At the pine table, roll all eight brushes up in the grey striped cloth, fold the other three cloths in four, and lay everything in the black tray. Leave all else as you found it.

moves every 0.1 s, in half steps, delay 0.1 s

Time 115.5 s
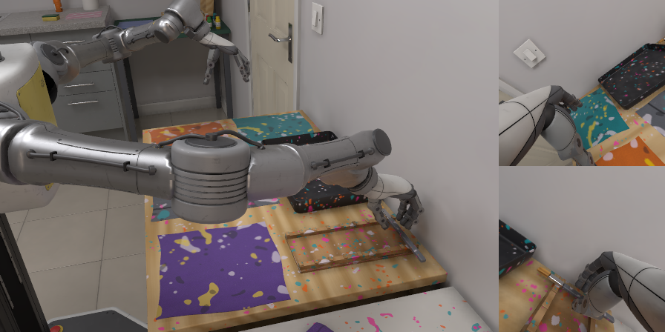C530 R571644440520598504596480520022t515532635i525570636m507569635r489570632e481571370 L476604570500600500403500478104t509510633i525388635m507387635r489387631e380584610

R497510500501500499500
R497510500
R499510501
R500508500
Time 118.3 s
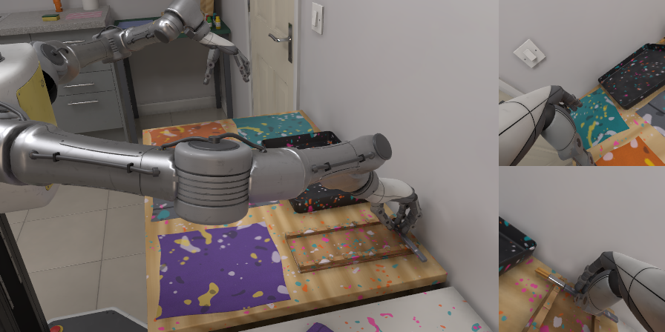C530 R572647440521598504596479519006t517542633i525563635m506565635r489561631e481573372 L476604570500600500403500478104t509510633i525388635m507387635r489387631e380584610

Rt500503499i500498499
Rt500503499i500497499
Rt500503499
Rt500503499
R499496499t500503499i499499500
R497490500t500503499
R496482498t500503499
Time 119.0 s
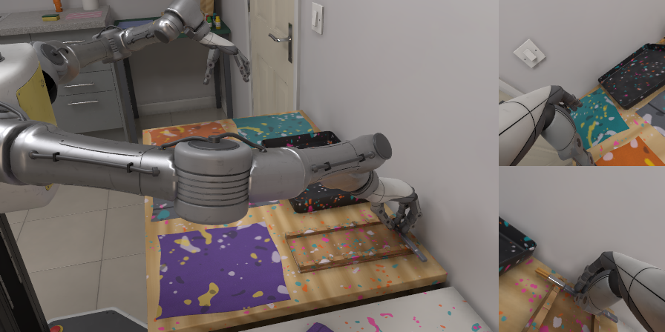C530 R572646440520598504596479519003t517543633i524561634m506564635r489561631e481573372 L476604570500600500403500478104t509510633i525388635m507387635r489387631e380584610

R493476498t500502500i500499500
R493472498t499502500i500498500m500499500
R492472500t499494502i501502501m500500501r500500501
Rt499497502i501499501m500497501r500496501
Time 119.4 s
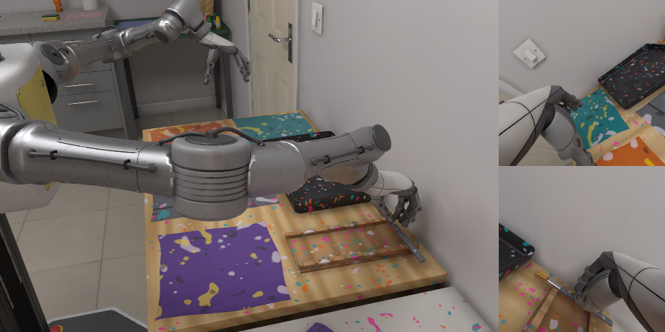C530 R571642440521598504596479519000t518546632i524560634m506563635r489561631e481570371 L476604570500600500403500478104t509510633i525388635m507387635r489387631e380584610

R496494498t500499502i501497501m500496501
Rm500495500r500495500
Rt500501500i500498500m500500499r500502499
Rt499497500i500503500r500505500
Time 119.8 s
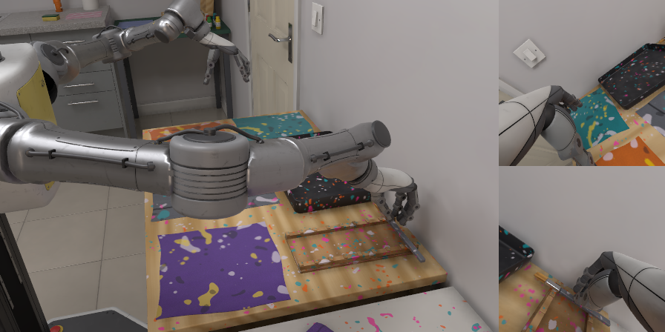C530 R571641440520598504596479519000t517543635i525558636m506559636r489556632e481569370 L476604570500600500403500478104t509510633i525388635m507387635r489387631e380584610

R499500499t500499500i500501500m500499500r500502500
R499504499t499497500i500504500m500502500r500503500
R499508499t500499500i500501500m501500500r500501500
R500508500t499496500i500504500m500504500r500504500
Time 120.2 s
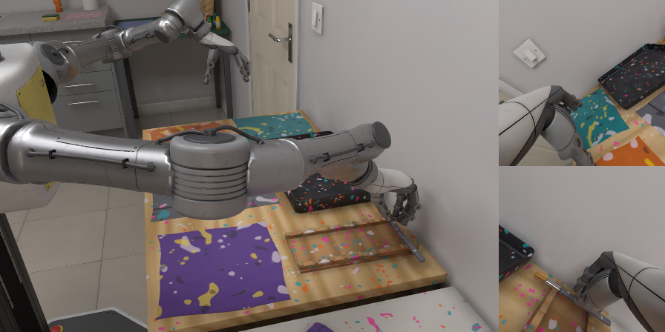C530 R571641440520598504596479519003t517541635i525560636m506560635r489560631e481569370 L476604570500600500403500478104t509510633i525388635m507387635r489387631e380584610

R500510500t500499500i500501500m500501500r500501500
R499510499t499497500i500503500m500504500r500503500
R500508497t500500499i499500500m500501500r500501500
R500506497t499497500i500503500m500503500r500504500
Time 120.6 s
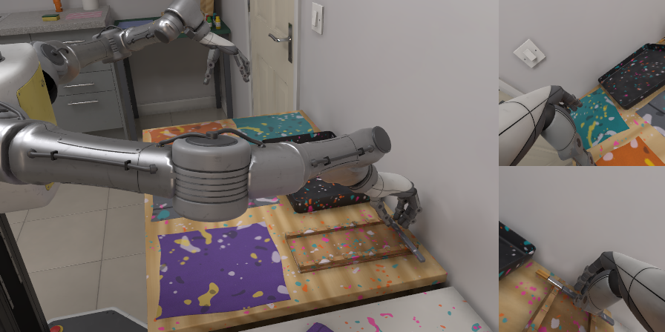C530 R571644441520598504596479520009t516538635i525563636m506563635r489563631e481571371 L476604570500600500403500478104t509510633i525388635m507387635r489387631e380584610

Rt499494500i500506500m500506500r500506500
R497502497t499492500i500508500m500507500r500508500
Rm500506500
hold
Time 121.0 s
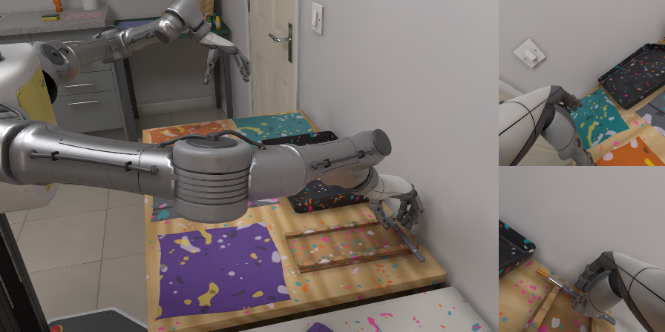C530 R571645440520598504596479519021t516532634i525569636m506569635r489570631e481571371 L476604570500600500403500478104t509510633i525388635m507387635r489387631e380584610

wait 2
R497500500
R497504500
R499508499
R499508499500498500500
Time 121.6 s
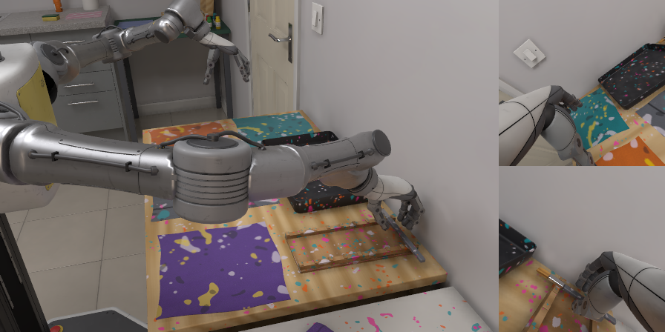C530 R571645440520598504596479519025t515530634i525571636m506571635r489572631e481572371 L476604570500600500403500478104t509510633i525388635m507387635r489387631e380584610

R497510500
R497510500
R499508499
R499504499
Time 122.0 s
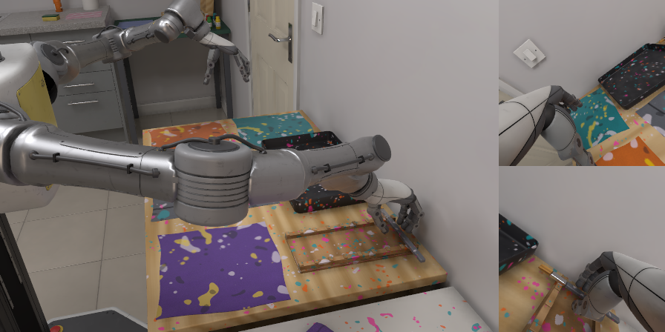C530 R571648441520598504596479520025t515530634i525571636m506571635r489572631e481573372 L476604570500600500403500478104t509510633i525388635m507387635r489387631e380584610

hold
hold
Rt500501500i500498500m500499500r500499500
R499500499t501504500i500495500m500496500r500495500
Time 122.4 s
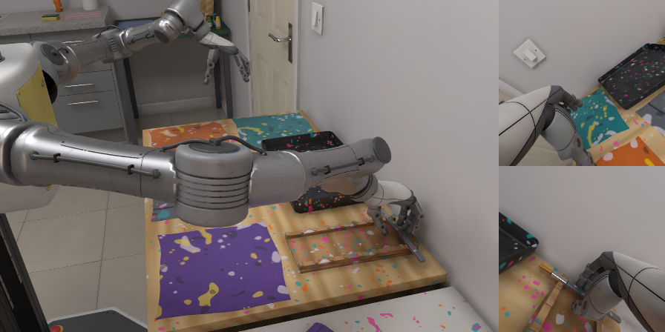C530 R571648440520598504596479520025t515530634i525571636m506571635r489572631e481574372 L476604570500600500403500478104t509510633i525388635m507387635r489387631e380584610

Rt501505500i500494500
R500500500501502499500i500494499m500495500r500495500
Rt501503500i500495499m500495500r500495500
Rt500503500i500495500m500495500r500495500
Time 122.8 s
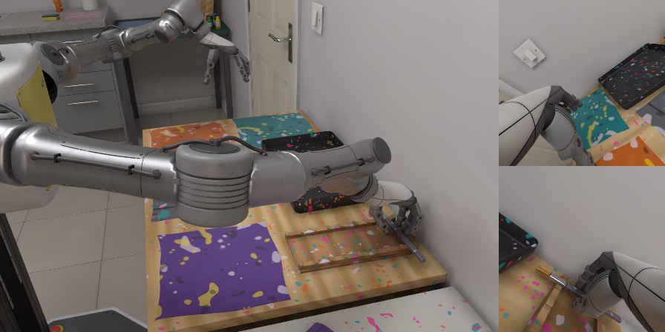C530 R572649441521598504596479520014t516535634i525565635m506566635r489567631e481574372 L476604570500600500403500478104t509510633i525388635m507387635r489387631e380584610

Rt500503500m500495500r500495500
Rt500499500i500501500m500495500r500494500
Rm500495500r500499500
Rt500505499i500496499m500500499r500498499
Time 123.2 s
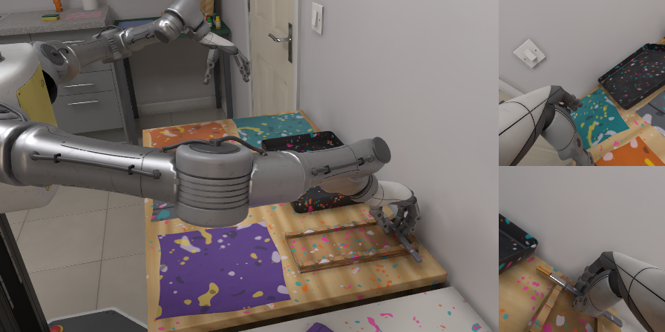C530 R572649441521598504596479519011t516535634i525562635m506561636r489561632e481574372 L476604570500600500403500478104t509510633i525388635m507387635r489387631e380584610

Rt501511498i499493499m500500499r500498499
Rt502514496i499492498
Rt501512496m500498499
Rt501512497i499492498m500497499
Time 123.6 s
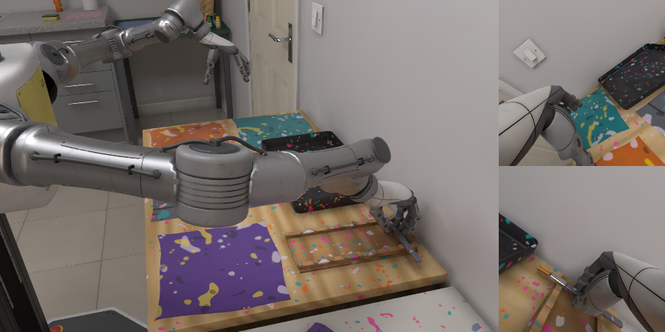C530 R572649441521598504596479519008t516537634i525561636m507562635r489561632e481574372 L476604570500600500403500478104t509510633i525388635m507387635r489387631e380584610

Rt501512497r500497499
Rt501512497
Rt501512496
hold
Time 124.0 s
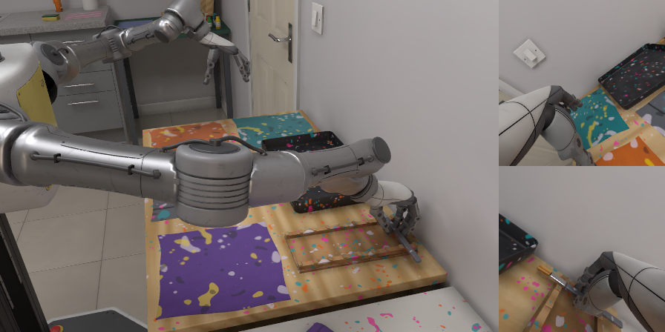C530 R572649441521598505596479519008t516537634i525561636m507561635r489561632e481574372 L476604570500600500403500478104t509510633i525388635m507387635r489387631e380584610

hold
hold
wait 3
Rt501512497i498492497
Rt501512497
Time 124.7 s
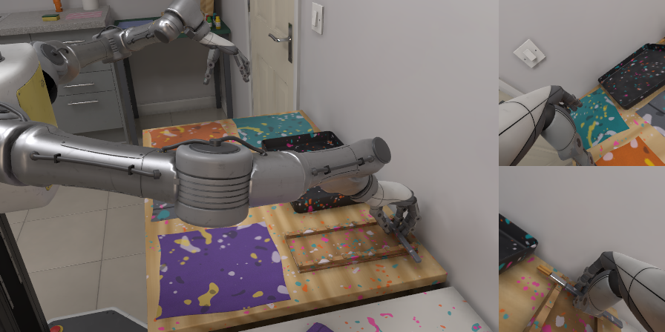C530 R572649441521598505596479519008t516537634i525561636m507561635r488561632e481574372 L476604570500600500403500478104t509510633i525388635m507387635r489387631e380584610

Rt501512497
R496500498t501512496i499492497
R496498498t501512496
R496494498t501512496
